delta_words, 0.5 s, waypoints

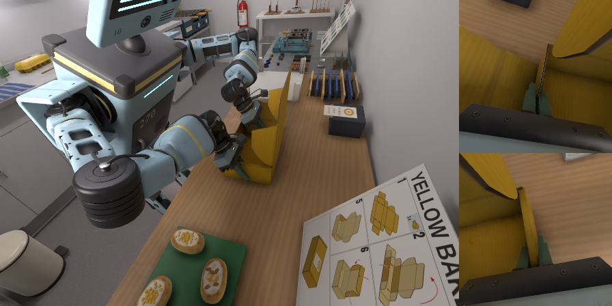R 9 508 458, 51 84 -19, -33 -2 -95, 11. L 101 507 680, 57 80 -20, -32 -1 -95, 3. Base. Camera 533, -6 67 74, 100 9 0

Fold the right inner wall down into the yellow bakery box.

R right 4 down 17 near 2 tipnear 1 tipright 2 L up 3 away 3 tipnear 1 tipright 3 open 18 B500500500
